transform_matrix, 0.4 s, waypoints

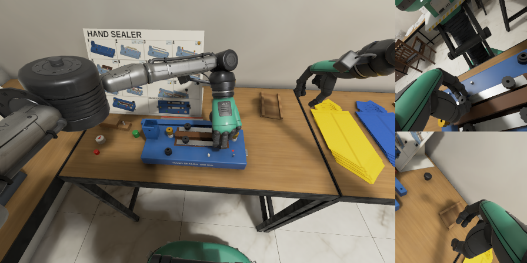R 547 -274 174, 0 0 -100, 94 33 0, 31, tips 15 24 124, 23 69 125, 6 70 125, -10 40 66, -21 39 60. L 451 -24 73, 0 0 -100, 99 17 0, 11, tips 21 -34 123, 23 -59 125, 6 -61 124, -10 -41 57, -21 -40 52. Base. Head 4 43. Camera 151 8 495, 61 6 -79, 8 -100 -1
right matrix: -0.335 0.942 0.002 0.547 0.942 0.335 -0.002 -0.274 -0.003 0.001 -1.000 0.174; gripper: 0.031; thumb: 0.015 0.024 0.124; index: 0.023 0.069 0.125; middle: 0.006 0.070 0.125; ring: -0.010 0.040 0.066; little: -0.021 0.039 0.060
left matrix: -0.171 0.985 0.003 0.451 0.985 0.171 -0.001 -0.024 -0.001 0.002 -1.000 0.073; gripper: 0.011; thumb: 0.021 -0.034 0.123; index: 0.023 -0.059 0.125; middle: 0.006 -0.061 0.124; ring: -0.010 -0.041 0.057; little: -0.021 -0.040 0.052
base: 0.000 0.000 0.000
head: 0.077 0.746

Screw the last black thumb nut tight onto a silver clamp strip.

right matrix: -0.335 0.942 0.002 0.547 0.942 0.335 0.000 -0.275 -0.001 0.002 -1.000 0.173; thumb: 0.015 0.023 0.124; index: 0.023 0.070 0.125
left matrix: 0.058 0.998 0.005 0.451 0.998 -0.058 0.006 -0.027 0.006 0.004 -1.000 0.075; gripper: 0.000; thumb: 0.008 -0.050 0.117; index: 0.023 -0.051 0.122; middle: 0.006 -0.053 0.121; ring: -0.010 -0.042 0.056; little: -0.021 -0.041 0.051
base: 0.000 0.000 0.001
